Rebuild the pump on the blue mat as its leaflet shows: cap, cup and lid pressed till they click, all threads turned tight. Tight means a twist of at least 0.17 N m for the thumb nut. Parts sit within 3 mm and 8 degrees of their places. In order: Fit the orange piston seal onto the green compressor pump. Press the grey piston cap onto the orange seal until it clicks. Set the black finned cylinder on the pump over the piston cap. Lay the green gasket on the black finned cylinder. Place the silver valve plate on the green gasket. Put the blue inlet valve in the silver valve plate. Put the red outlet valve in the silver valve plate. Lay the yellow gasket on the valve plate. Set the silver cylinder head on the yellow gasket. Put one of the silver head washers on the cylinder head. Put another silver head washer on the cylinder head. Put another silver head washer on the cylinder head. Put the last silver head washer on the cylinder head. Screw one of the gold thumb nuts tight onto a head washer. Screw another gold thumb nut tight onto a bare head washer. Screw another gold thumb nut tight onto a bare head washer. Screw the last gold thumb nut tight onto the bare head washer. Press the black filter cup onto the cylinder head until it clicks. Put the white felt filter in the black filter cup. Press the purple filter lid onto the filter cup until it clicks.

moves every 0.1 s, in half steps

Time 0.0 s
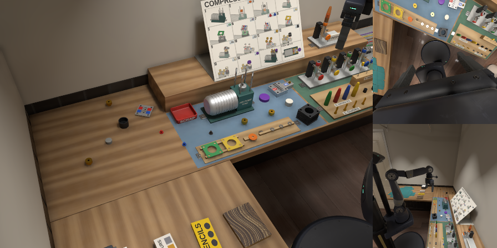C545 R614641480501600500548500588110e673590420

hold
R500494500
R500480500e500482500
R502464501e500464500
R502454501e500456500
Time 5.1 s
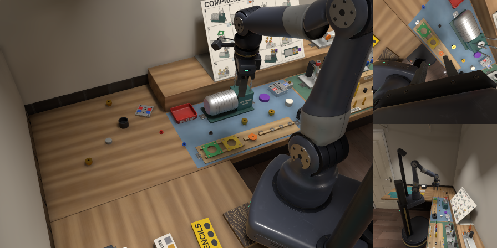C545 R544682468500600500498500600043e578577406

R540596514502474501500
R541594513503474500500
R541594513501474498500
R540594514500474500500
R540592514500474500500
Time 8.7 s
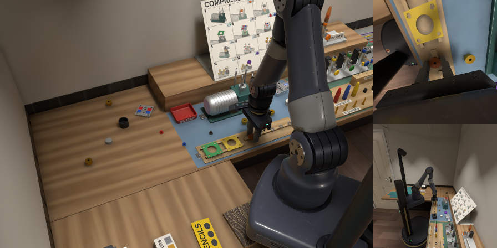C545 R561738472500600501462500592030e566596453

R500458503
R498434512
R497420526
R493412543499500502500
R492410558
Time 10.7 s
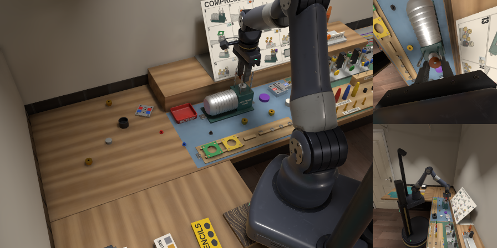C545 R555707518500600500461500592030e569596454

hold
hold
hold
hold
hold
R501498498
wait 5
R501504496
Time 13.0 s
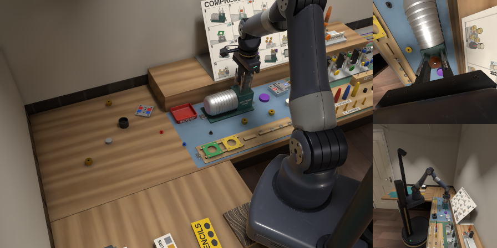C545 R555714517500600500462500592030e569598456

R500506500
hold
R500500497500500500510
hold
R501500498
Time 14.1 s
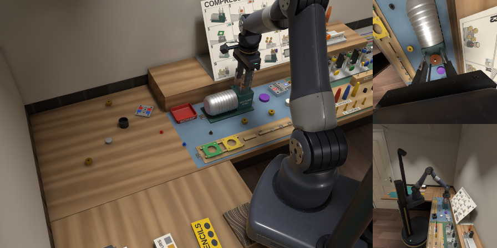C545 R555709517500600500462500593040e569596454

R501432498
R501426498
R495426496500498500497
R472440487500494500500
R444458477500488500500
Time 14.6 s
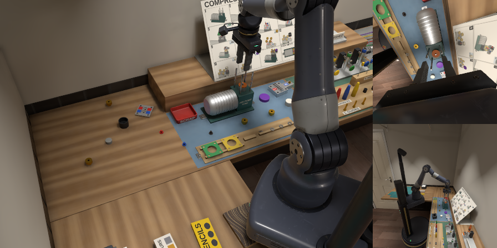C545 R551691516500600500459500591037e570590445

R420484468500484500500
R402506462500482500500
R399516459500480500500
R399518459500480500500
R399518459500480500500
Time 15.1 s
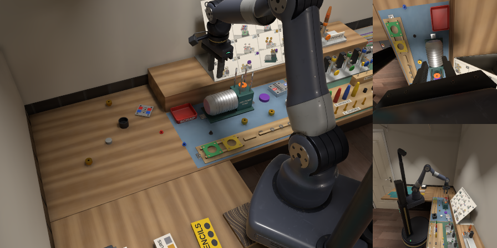C545 R527693507501600501445500584037e560590441

R398518461499480502500
R398518461499480502500
R401522460500480500500
R399524459502480501500
R401526460500480503500
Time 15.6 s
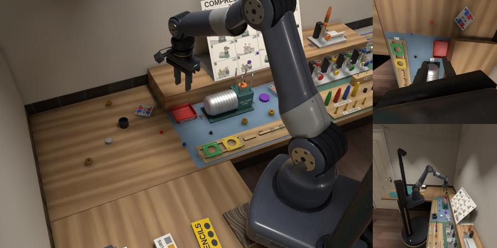C545 R499699496501600501430500572037e546595441

R401528460499480502500
R402530462499480502500
R402532462500480500500
R404534460500480500500
R404536460500480503500
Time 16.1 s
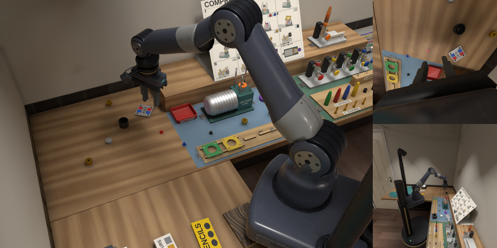C545 R472707486501600500418501557037e529605440

R404538463500480503500
R407538463500480500500
R405540461500480500500
R404538463500482503500
R407540463500482503500
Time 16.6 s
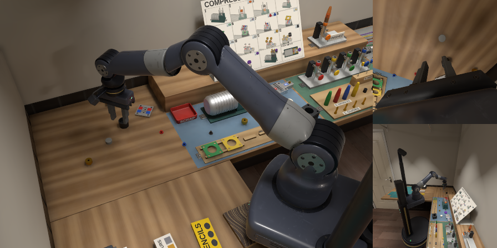C545 R445718476501600500409500541037e512623438

R418546467500482500500
R432550473500486500500
R459548484500492503500
R482540493
R498522499
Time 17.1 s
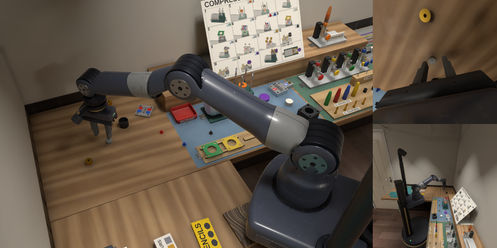C545 R430731470500600501405500531037e502642436

hold
R503498500500500500500
hold
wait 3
R503498503
hold
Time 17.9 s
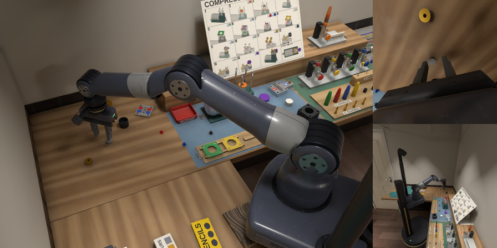C545 R430732470500600501405500531037e502642436

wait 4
R503498500
hold
hold
R513512503
R522528502
R519532502
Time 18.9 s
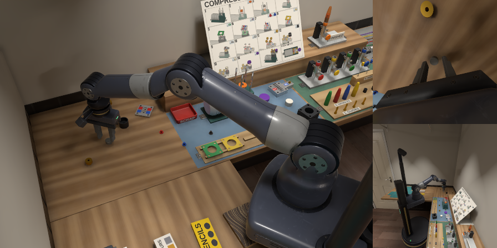C545 R432735470500600501405500531037e502641437

R509528502
R504516501
hold
hold
R501498498500500500463
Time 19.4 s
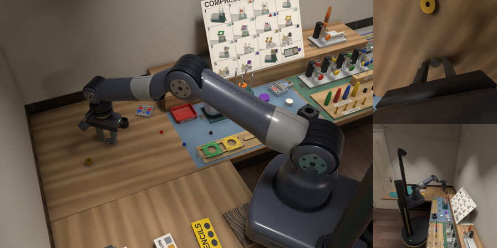C545 R433739471500600501405500531037e502643437

hold
hold
hold
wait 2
R502478501
R507458504
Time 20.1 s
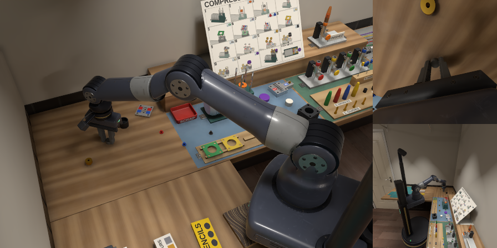C545 R433739470500600501405500531022e502642437

R526440509499504502500
R550434518500510500500
R574436529500516500500
R590446535498518499500
R599452537498520499500
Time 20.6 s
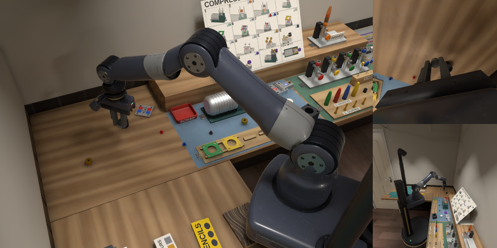C545 R445724475500600501408500539022e513623439

R597454536500520500500
R596454537500518500500
R598454538501518498500
R598456538501520498500
R597458536498520499500
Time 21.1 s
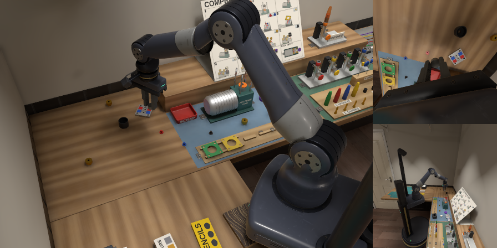C545 R474710486500600501418499557022e530605441

R599460537498520499500
R601460538500520500500
R601462538500520500500
R601466538501520498500
R602468539501520498500
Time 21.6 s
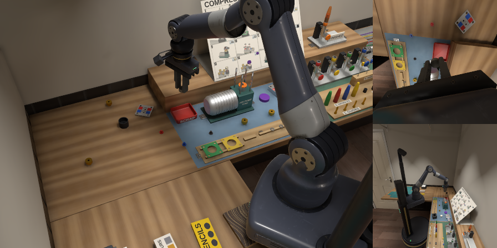C545 R498701495499600500429500570022e547595441

R601470538500520500500
R602472539498520499500
R604474541500520497500
R602476539501520498500
R603476538500522500500
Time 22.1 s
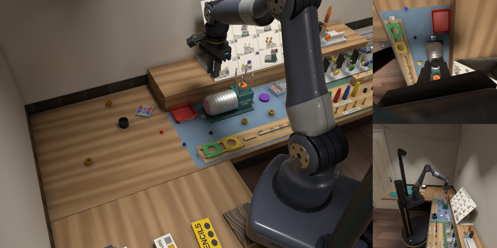C545 R528693507500600500445500583022e561590442

R602476539500522500500
R599480540501520498500
R590496535501518498500
R575518528500514500500
R546542517500508500500
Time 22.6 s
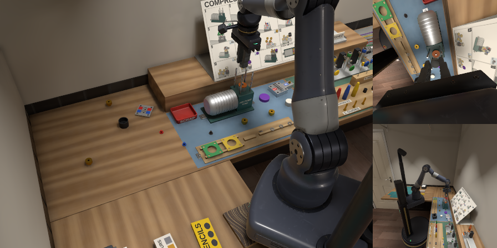C545 R553691517499600500460500592022e571590445

R518558507501504498500
R500564500
R498562499
R498554499
R500540500
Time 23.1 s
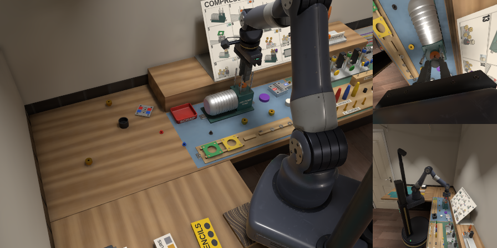C545 R556707517500600500462500592022e570595452

R501522498
R501506498
hold
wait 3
R500500497
R498500496
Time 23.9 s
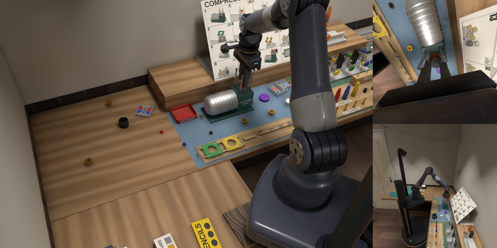C545 R556710517500600500462500592022e569596454

hold
hold
R500498500
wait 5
R500500497
hold
R500502497
R500506497
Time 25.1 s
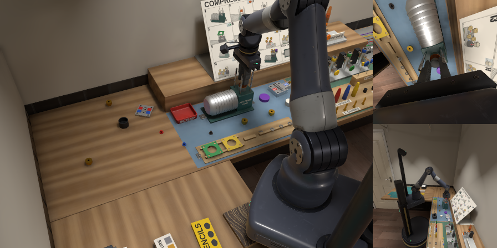C545 R555710517500600501462500592022e569596454

R501508498
R501514498
R501518498
R500524497
R497526497
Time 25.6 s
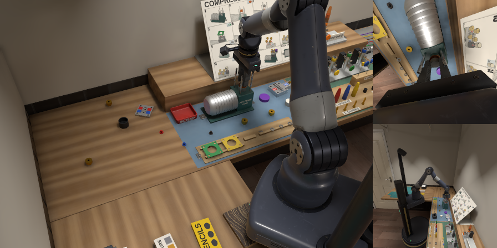C545 R555713517500600501462499592023e569597455

R501522498
hold
hold
R504506498
R504498498
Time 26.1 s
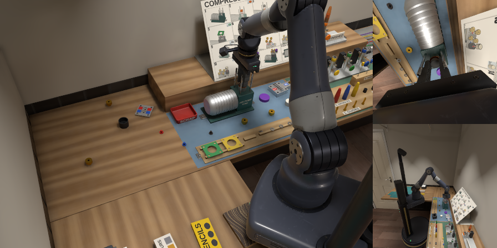C545 R555713517500600501462499592022e569597455

R504496498
hold
hold
R506496499498500499511
hold
hold
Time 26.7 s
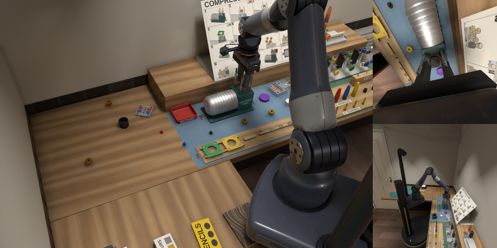C545 R555712517500600500462500592033e569597455

hold
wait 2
R498502499
R498506499500500500467
R500504500
hold
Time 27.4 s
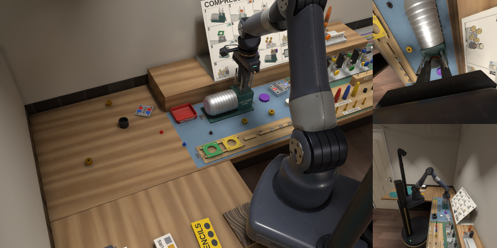C545 R555713517500600500462500592026e569597456

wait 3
R501498498
R501496498
hold
hold
R501496498502500501511
hold
hold
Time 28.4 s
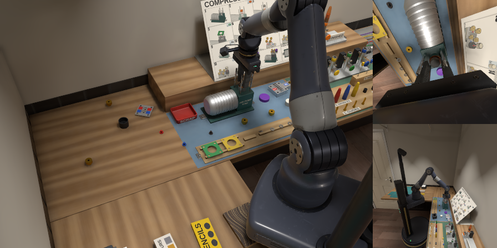C545 R555713517500600500462500592033e569597455

hold
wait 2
R501482498
R501462498
R500444497
R500436497
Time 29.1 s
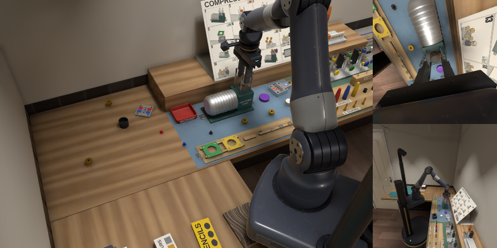C545 R555706517500600500462499592033e570594452

R500432500
R506436499500504500539
R529450490498518499500
R555468483500534500500
R577498478500546500500
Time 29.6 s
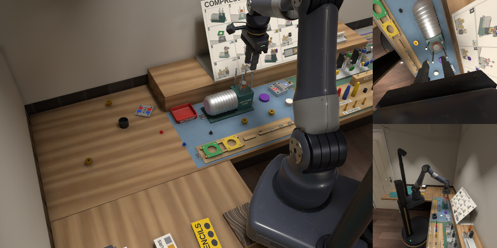C545 R561691515500600500474500597033e574589443

R590522475500554500500
R596536475500556500500
R594538473500556500500
R591538474500556500500
R591542474500556500500
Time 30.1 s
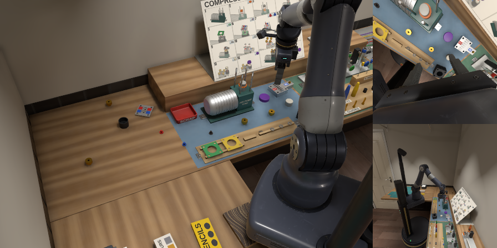C545 R586700508500600501526500597072e583588442

R591546474498554499500
R589548477498552499500
R589550477500552500500
R584550476500550500500
R570554480501542498500
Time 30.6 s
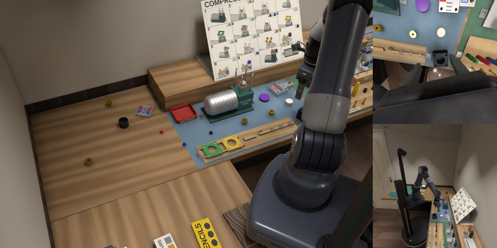C545 R610713502499600500569501573072e595591447

R554558485500534497500
R532552490498520499500
R514538496500508500500
R503520500
hold
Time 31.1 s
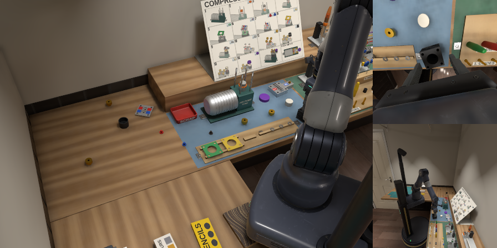C545 R618725499499600500580500560072e601597453

hold
hold
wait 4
R494514495
R489528491
R492534494
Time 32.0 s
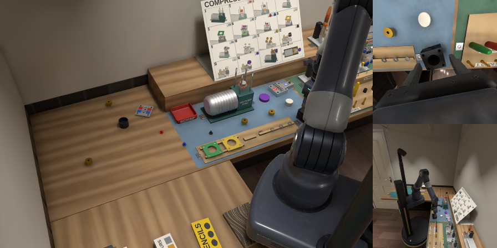C545 R617728499500600500580500560072e601598455

R497532497
R498530499
R498526499
R498514499
hold
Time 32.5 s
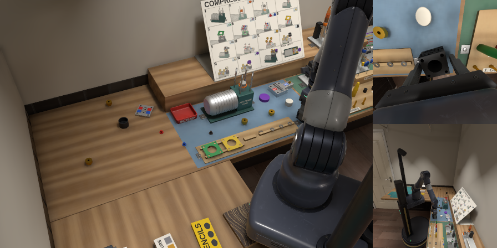C545 R616735498500600500580500560072e602602459

hold
R498498499501500498460
R498498499500500497460
R498500499498500499460
R500500500500500500460
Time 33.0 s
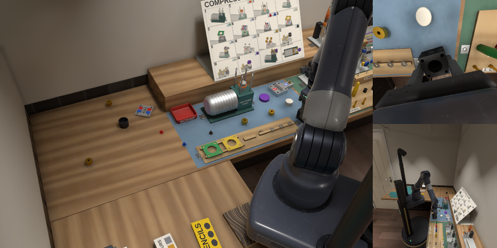C545 R616735498501600500580499560058e602602459

R500500500500500500490
R500500500500500500490
R498500499500500500490
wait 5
R500482500
R497464500
R487442503502502501500
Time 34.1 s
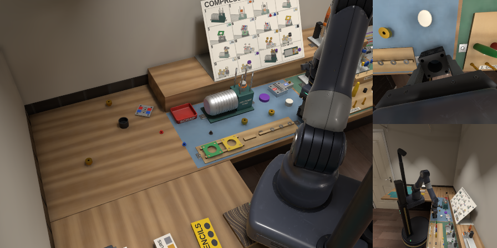C545 R616730498501600500580500560057e601600457

R475428505
R454422512500504500500
R436426518500508500500
R427428520500510500500
R428428519499508502500
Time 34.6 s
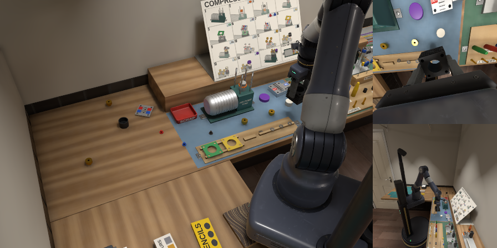C545 R601710503501600500584499555057e591591446

R430428520499508502500
R430430520500508500500
R427432520502508501500
R425434522502508501500
R423434522499510502500
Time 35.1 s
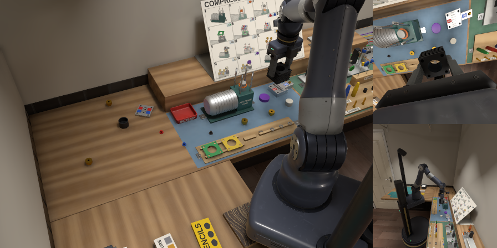C545 R584694508501600501587499549057e582586439

R420438522499510502500
R416448524500510500500
R414460526500510500500
R419490524502510501500
R430518520502508501500
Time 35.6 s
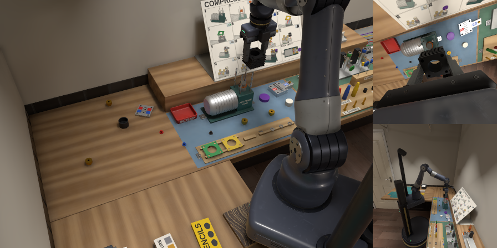C545 R559683516501600500592499539057e574587440

R456530513
R482530506
R497520500
hold
hold
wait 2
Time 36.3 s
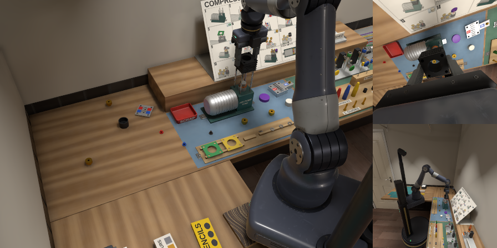C545 R555689517500600501592499538057e571589444

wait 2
R501504498
R503510500499502502500
R503510500
R503508500500500500500
R501508498
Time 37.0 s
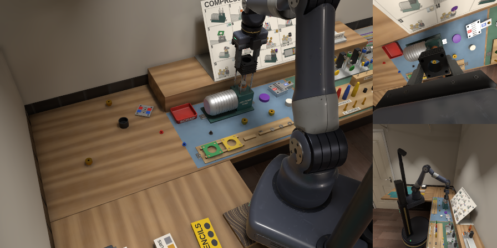C545 R556691517500600500593500538057e571590445

R500506497
R500502497
R501500498
hold
hold
